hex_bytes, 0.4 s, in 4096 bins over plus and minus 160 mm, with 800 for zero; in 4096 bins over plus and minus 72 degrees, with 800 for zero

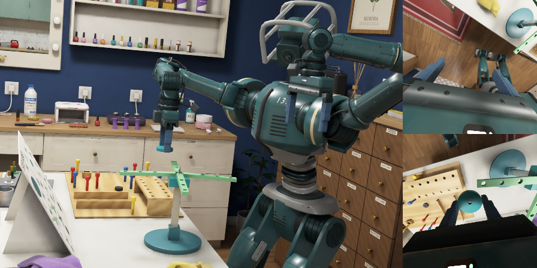R -82 351 1688, -1 100 0, 29 0 -96, 53. L 284 185 1353, 0 100 0, -54 0 84, 110. Base. Camera 603, 2 17 98, 100 -10 0

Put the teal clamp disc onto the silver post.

966D4A70D7FE80C7969C6800800800800800800000800800800
